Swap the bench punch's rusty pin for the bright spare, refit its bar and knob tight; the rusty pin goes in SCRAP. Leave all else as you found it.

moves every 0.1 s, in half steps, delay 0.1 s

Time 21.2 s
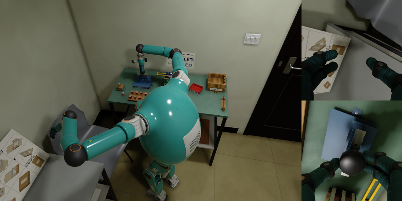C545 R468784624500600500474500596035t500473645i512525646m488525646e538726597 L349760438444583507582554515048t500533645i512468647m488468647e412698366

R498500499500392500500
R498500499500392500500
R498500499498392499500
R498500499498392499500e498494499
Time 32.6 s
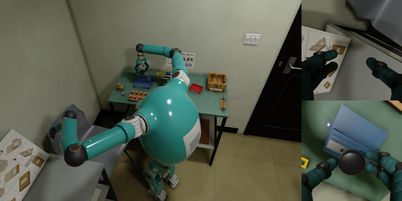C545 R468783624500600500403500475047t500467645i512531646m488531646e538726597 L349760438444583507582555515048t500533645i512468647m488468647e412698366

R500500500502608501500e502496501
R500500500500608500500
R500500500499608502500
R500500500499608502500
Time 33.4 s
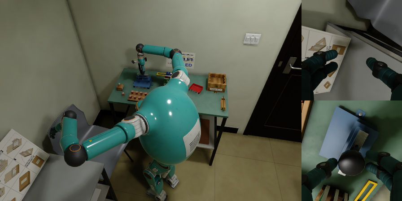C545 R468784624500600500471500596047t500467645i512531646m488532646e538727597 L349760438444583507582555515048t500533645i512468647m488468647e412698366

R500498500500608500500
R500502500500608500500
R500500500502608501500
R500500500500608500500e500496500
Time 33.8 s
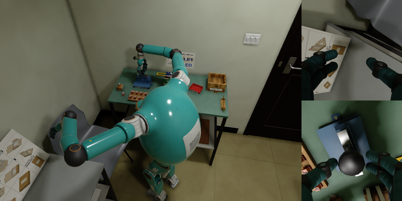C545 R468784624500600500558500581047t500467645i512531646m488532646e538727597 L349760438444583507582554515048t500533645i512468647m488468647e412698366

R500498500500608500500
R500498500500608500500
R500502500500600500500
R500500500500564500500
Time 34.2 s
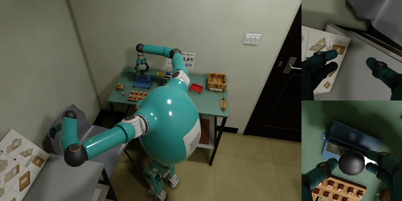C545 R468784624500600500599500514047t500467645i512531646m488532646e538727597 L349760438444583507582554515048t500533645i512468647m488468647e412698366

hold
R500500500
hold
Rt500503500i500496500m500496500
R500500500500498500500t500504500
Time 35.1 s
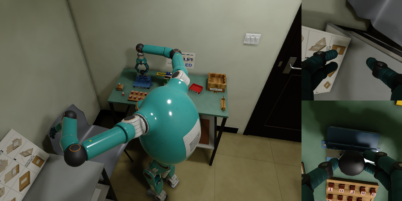C545 R468784624500600500600500499039t500471645i512527646m488527646e538727597 L349760438444583507582555515048t500533645i512468647m488468647e412698366

R500500500500474500500t500505499m500497499
R500500500500442500500t500516496i500489497m500489497
R500500500500410500500t500526491i500482494m500482494
R500500500500396500500t500527490i500480493m500480494e500494500
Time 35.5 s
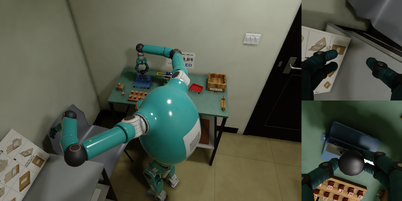C545 R468783624500600500595500531036t500472645i512525646m488525646e538727597 L349760438444583507582555515048t500533645i512468647m488468647e412698366

R500500500500392500500i500480493m500479493
R500500500500392500500
R502500501500392500500t500526490i500480493
R502500501500392500500
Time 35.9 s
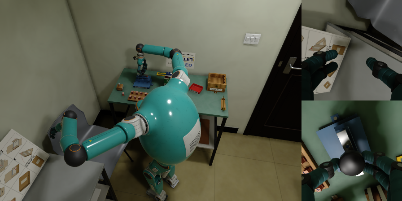C545 R468783624500600500543500590034t500473645i512524646m488525646e538727597 L349760438444583507582555515048t500533645i512468647m488468647e411698366

R502500501500392500500
R502500501500392500500e499492502
R502500501501392498500
R502500501501392498500
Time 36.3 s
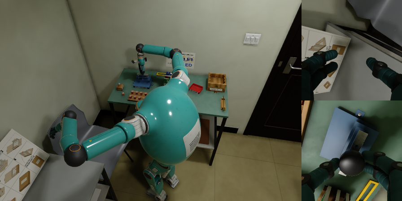C545 R468783624500600500464500593034t500473645i512524646m488525646e538726597 L349760438444583507582554515048t500533645i512468647m488468647e411698366

R501500503500392500500
R501500503500392500500
R501500503500392500500
R501500503500392500500
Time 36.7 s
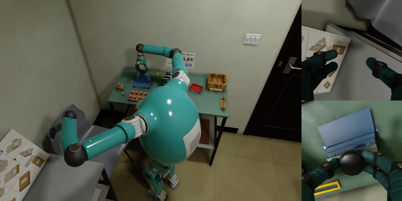C545 R468783624500600500407500537034t500473645i512524646m488525646e538726597 L349760438444583507582555515048t500533645i512468647m488468647e412698366

R501500503500392500500e497492501
R499500502501392498500
R499500502501392498500
R499500502500392500500
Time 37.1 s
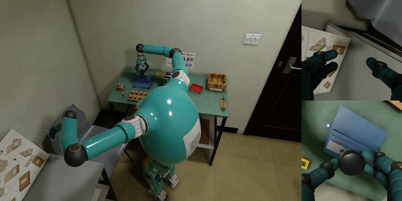C545 R468783624500600500409500458034t500473645i512524646m488525646e538725597 L349760438444583507582555515048t500533645i512468647m488468647e412698366

R499500502500392500500
R499500502500392500500
R499500502500392500500
R499500502500392500500e497494501
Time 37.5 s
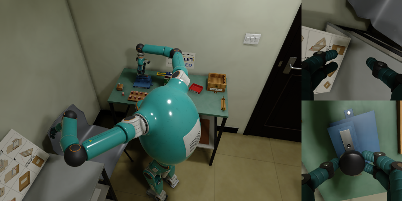C545 R468783624500600500468500405034t500473645i512524646m488525646e538726597 L349760438444583507582554515048t500533645i512468647m488468647e412698366

R499500502501392498500
R498500499500392500500
R498500499500392500500
R500500500500392500500
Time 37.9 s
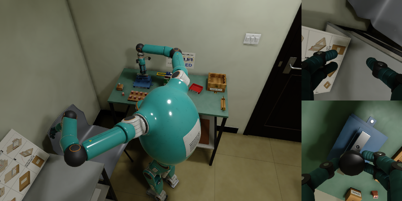C545 R468783624500600500547500412034t500473645i512524646m488525646e538725597 L349760438444583507582554515048t500533645i512468647m488468647e412698366

R500500500500398500500
R500500500500436500500
hold
hold
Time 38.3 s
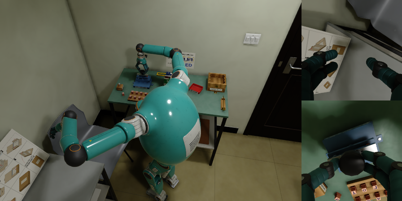C545 R468783624500600500588500452034t500473645i512524646m488525646e538726597 L349760438444583507582555515048t500533645i512468647m488468647e412698366

hold
R500500500500502500500t500514496i500490497m500490497
R500500500500506500500t500501500i500499500m500499500
R500500500500514500500t500498500i500501500m500501500
R500500500500528500500t500497500i500503500m500502500
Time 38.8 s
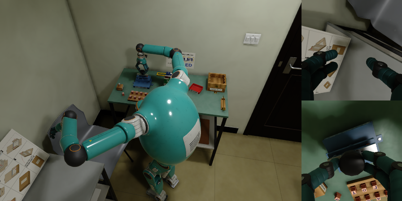C545 R468783624500600500587500451035t500473645i512524646m488525646e538726597 L349760438444583507582555515048t500533645i512468647m488468647e412698366

R500500500500562500500t500497500i500504500m500503500e500494500
R498500499500592500500t500497500m500503500
R498500499500604500500
R500500500500608500500t500499500i500503500m500503500
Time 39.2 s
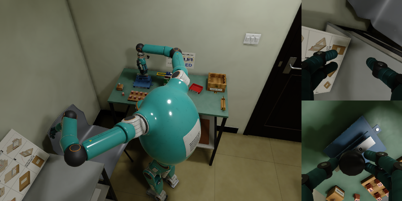C545 R468783624500600500565500424042t500469645i512528646m488528646e538725597 L349760438444583507582555515048t500533645i512468647m488468647e412698366

R502500501500608500500i500503500
R500500500500608500500e502496501
R500500500500608500500t500499500
R500500500500608500500
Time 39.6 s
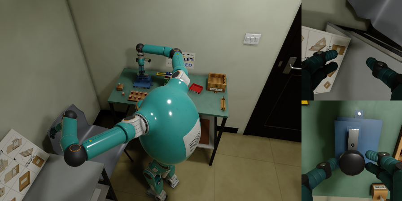C545 R468783624500600500480500402046t500468645i512531646m488531646e538725597 L349760438444583507582555515048t500533645i512468647m488468647e412698366

R500498500500608500500
R500500500500608500500
R500500500500608500500m500501500
R500500500500608500500e500496500
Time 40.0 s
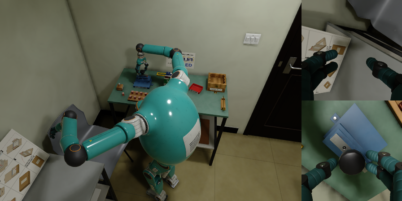C545 R468783624500600500421500439047t500467645i512532646m488531646e538726597 L349760438444583507582555515048t500533645i512468647m488468647e412698366

R500502500500608500500
R500500500500608500500
R500500500500608500500
R500500500500608500500
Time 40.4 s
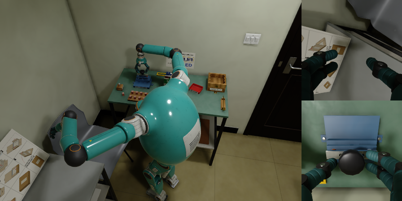C545 R468783624500600500403500525048t500467645i512532646m488532646e538726597 L349760438444583507582555515048t500533645i512468647m488468647e412698366

R500500500500608500500e500496500
R500500500500608500500
R500498500500608500500
R500502500500608500500
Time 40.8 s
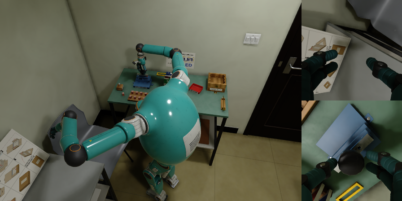C545 R468783624500600500452500588048t500467645i512532646m488532646e538726597 L349760438444583507582555515048t500533645i512468647m488468647e412698366

R502500501500608500500
R502500501500608500500
R500500500500608500500e500496500
R498500499500608500500
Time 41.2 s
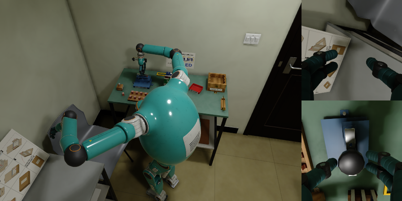C545 R468783624500600500531500595048t500467645i512532646m488532646e538727597 L349760438444583507582554515048t500533645i512468647m488468647e412698366

R500498500503608499500
R500502500501608498500
R500500500500608500500
R500500500499600502500
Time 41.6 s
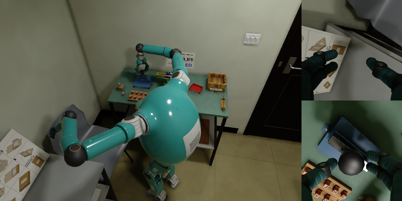C545 R468783624500600500591500542048t500467645i512532646m488532646e538727597 L349760438444583507582554515048t500533645i512468647m488468647e412698366

R500500500500562500500
R500500500500522500500
hold
hold
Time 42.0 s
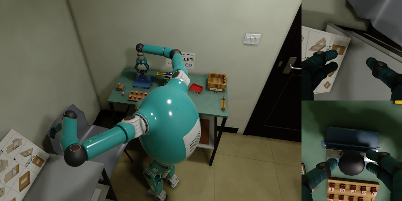C545 R468783624500600500600500495048t500467645i512532646m488532646e538728597 L349760438444583507582555515048t500533645i512468647m488468647e412698366

R500500500500498500500t500504500i500496500m500496500
R501500498500496500500i500495500e500492500
R501500498500494500500t500504500m500496500
R500500500500492500500t500504500i500495500m500496500
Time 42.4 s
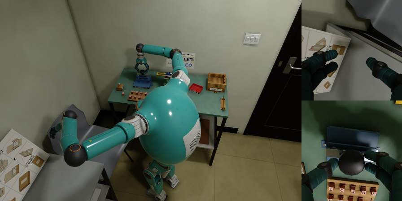C545 R468783624500600500600500497042t500470645i512528646m488529646e538727597 L349760438444583507582555515048t500533645i512468647m488468647e412698366

R500502500500486500500t500504500i500495500m500496500
R500500500500474500500t500499500i500500501m500496500
R500500500500444500500i500501500m500496500
R500500500500416500500t500510498i500492498m500494499
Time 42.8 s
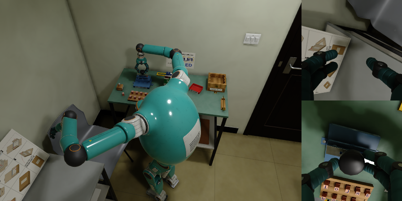C545 R468783624500600500599500514039t500470645i512527647m488526646e538727597 L349760438444583507582554515048t500533645i512468647m488468647e411698366

R500500500500404500500t500521494i500485496m500488497
R497500501500400500500i500485496m500487496
R499500502500400500500t500519494i500484496m500485496
R499500502500400500500t500520493i500483495m500484495e502492501
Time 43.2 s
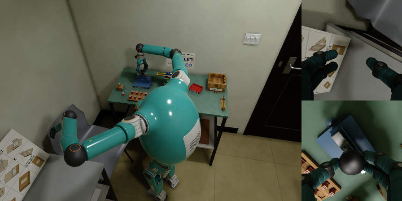C545 R468783624500600500565500576035t500473645i512525647m488525646e538727597 L349760438444583507582555515048t500533645i512468647m488468647e411698366

R500500500500400500500t500523492i500481494m500482494
R500500500500400500500t500526490i500479493m500480493
R500500500500400500500t500524491i500480494m500481494
R498500499500400500500t500519494i500484496m500485496
